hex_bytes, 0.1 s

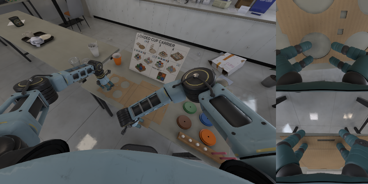R -21 619 193, 15 96 25, -87 1 50, 74, tips 18 -45 131, 19 45 131, -19 45 131, -19 -45 131. L -243 619 448, 10 99 -5, 87 -11 -49, 36, tips 19 25 109, 19 -27 111, -19 -27 111, -19 24 109. Base. Head 6 56. Camera 630, 0 83 55, 100 0 0

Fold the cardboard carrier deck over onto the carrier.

80C7FF81B7FB8007E55668008008008008008008008008008008008008018527E6800800800B48800800800800800800800800800800800800800800800800800
